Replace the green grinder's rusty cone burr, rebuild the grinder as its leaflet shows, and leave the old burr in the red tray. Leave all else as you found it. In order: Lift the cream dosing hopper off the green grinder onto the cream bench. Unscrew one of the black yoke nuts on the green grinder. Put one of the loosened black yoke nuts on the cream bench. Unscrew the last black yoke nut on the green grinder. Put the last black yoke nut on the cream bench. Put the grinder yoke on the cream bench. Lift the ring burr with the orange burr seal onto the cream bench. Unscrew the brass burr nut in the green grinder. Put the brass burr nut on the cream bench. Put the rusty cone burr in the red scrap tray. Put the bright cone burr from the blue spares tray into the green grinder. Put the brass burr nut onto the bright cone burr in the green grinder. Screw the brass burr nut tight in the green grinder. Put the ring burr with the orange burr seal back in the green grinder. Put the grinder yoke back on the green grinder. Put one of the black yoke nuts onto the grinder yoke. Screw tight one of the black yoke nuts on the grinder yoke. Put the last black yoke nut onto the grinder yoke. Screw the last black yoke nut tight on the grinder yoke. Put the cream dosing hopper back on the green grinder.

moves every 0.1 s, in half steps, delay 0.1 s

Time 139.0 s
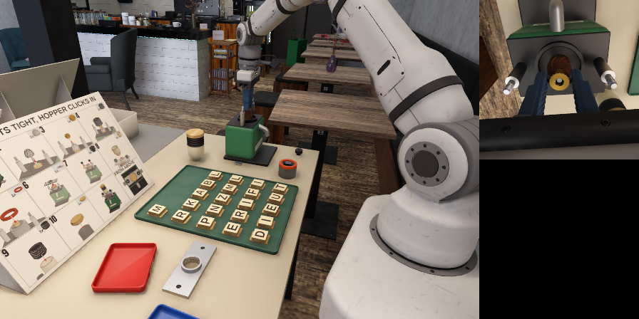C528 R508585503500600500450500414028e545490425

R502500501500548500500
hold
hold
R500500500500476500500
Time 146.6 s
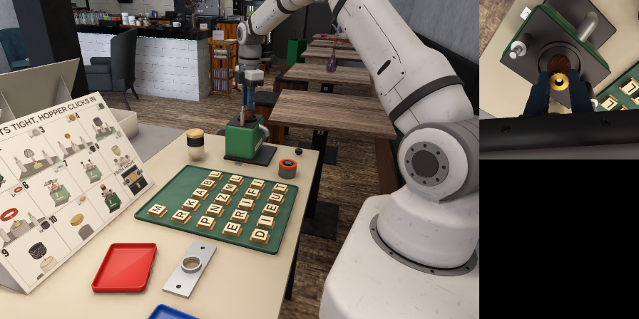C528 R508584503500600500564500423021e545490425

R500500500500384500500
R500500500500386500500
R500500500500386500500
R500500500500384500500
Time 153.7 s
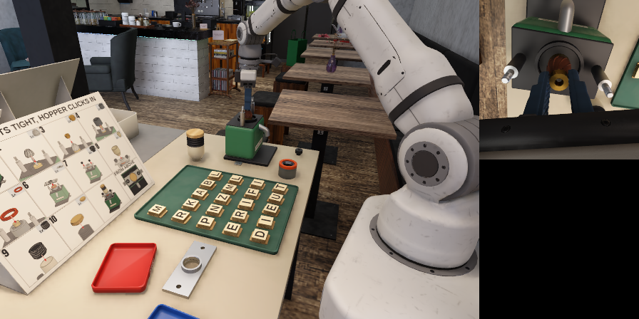C528 R508584503500600500515500401021e545490425

R500498500500384500500
R500498500500384500500
R500498500501384498500
R500496500500384500500
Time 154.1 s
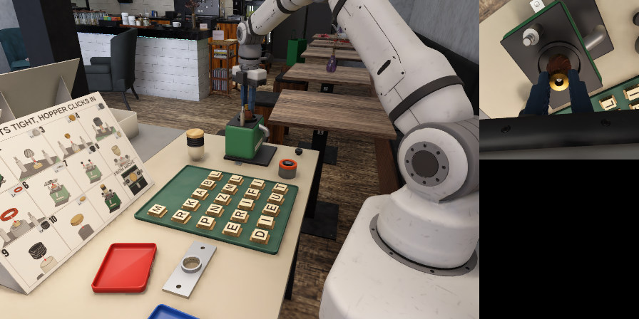C528 R508584503500600500585500448021e545490425

R500496500500386500500
R500496500500386500500
R500496500500384500500
R500496500503384499500
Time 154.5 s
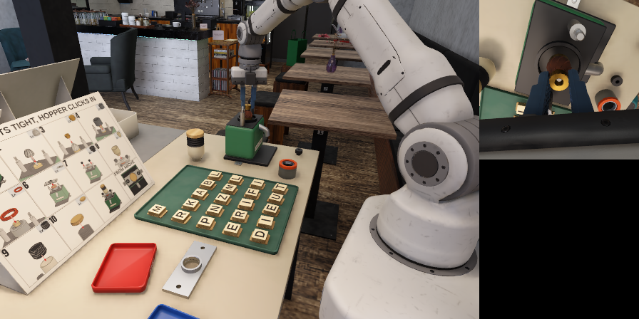C528 R508584503500600500595500532021e545490425

R500496500503384499500
R500496500500384500500
R500496500501384498500
R500496500501384498500
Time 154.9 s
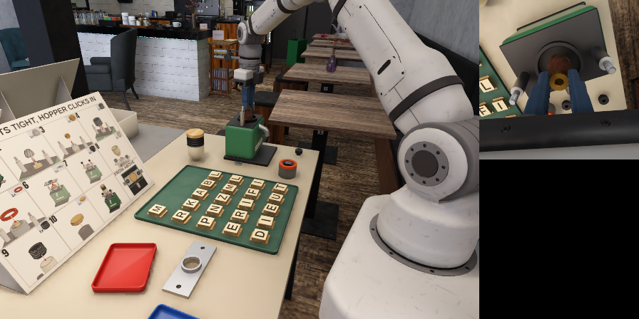C528 R508584503500600500536500593021e545490425

R500496500500386500500
R500496500500386500500
R500496500501384498500
R500496500502384501500
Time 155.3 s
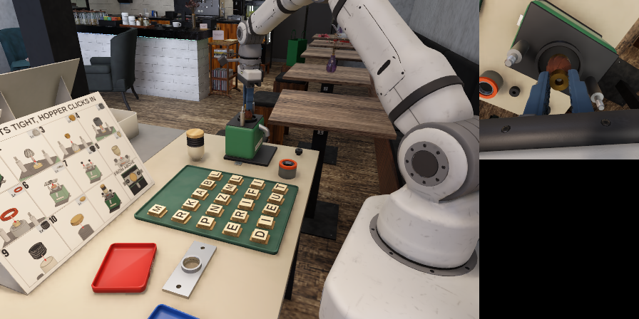C528 R508584503500600499452501588021e545490425

R500496500500384500500
R500496500500384500500
R500500500500384500500
R503500499500390500500
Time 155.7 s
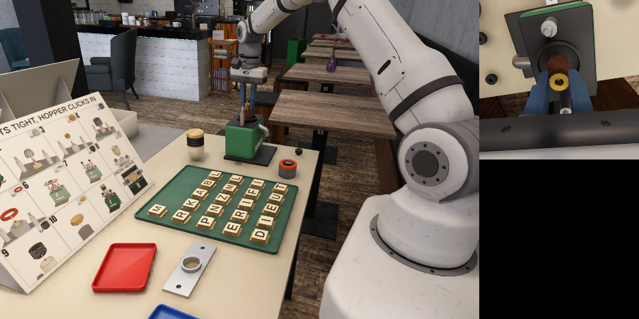C528 R508583503500600499402500519021e545490425

R503496499500430500500
R500494500500474500500
hold
hold
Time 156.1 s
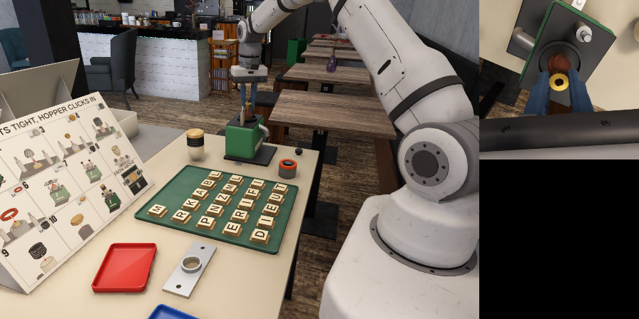C528 R508583503500600499403500476021e546490425

hold
R502480496
R503464493500506500500
R505462485502536501500
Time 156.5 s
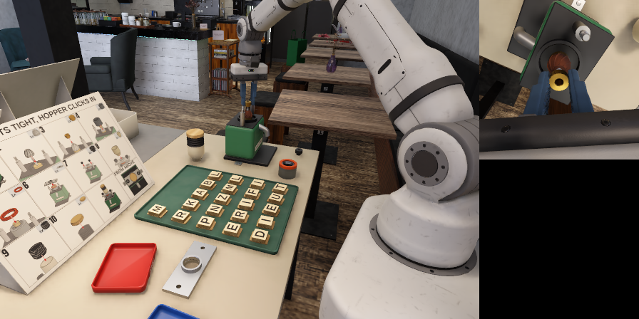C528 R508579502500600500402500478021e546488424

R507472477500570500500
R510480469500588500500
R513486464500592500500
R512492461500594500500
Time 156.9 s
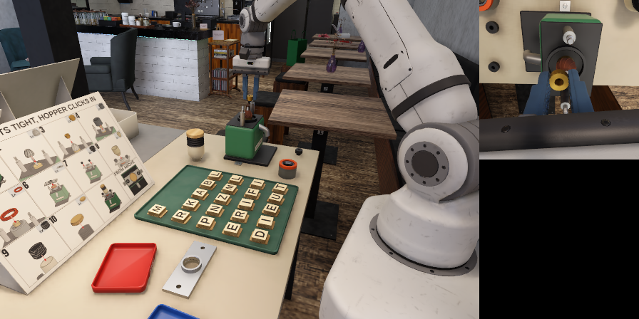C528 R510574496500600500407500538021e548481418

R510496465498596499500
R509500467497596501500
R512502466499596502500
R513510462500596500500
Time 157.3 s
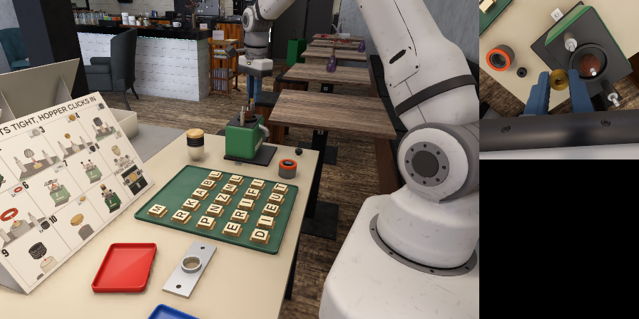C528 R513574488500600500456500590021e551476413

R512522461500596500500
R510536465500596500500
R511544468500596500500
R512554466499596502500
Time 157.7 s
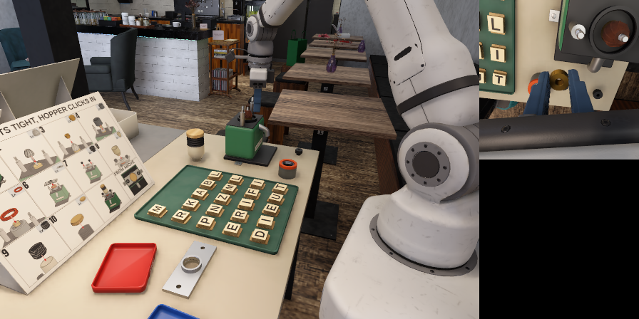C528 R515581481500600500527500596021e551474410

R513564464499596502500
R513574464498596499500
R510580465500596500500
R509580467500596500500
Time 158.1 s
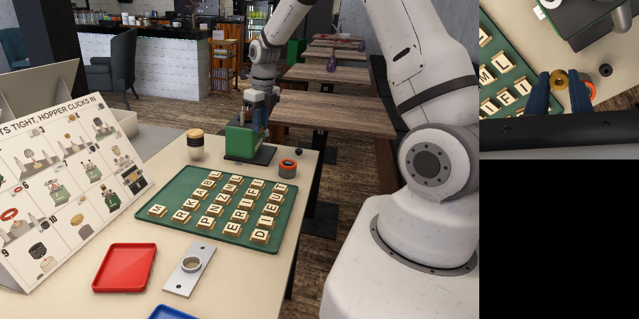C528 R518597473500600500584500554021e549476412

R510580469499592502500
R508586473499578502500
R508590477500560500500
R505574485500534500500
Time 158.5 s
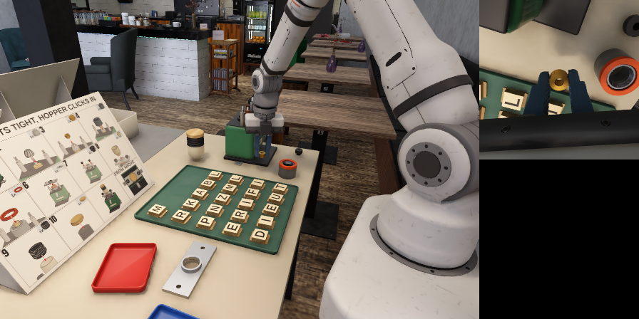C528 R520616467500600500600500498021e546483418

R501554494
R501538498
R500528500
R500514500
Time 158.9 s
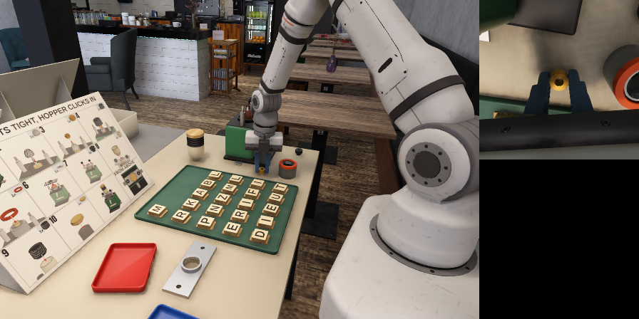C528 R520626466500600500600500493021e543488422

R500506500
hold
hold
R500500500
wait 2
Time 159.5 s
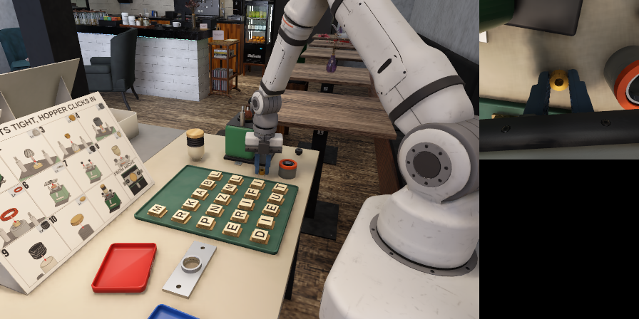C528 R520626466500600500600500493021e543488422

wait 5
R500500500500500500517
hold
hold
hold
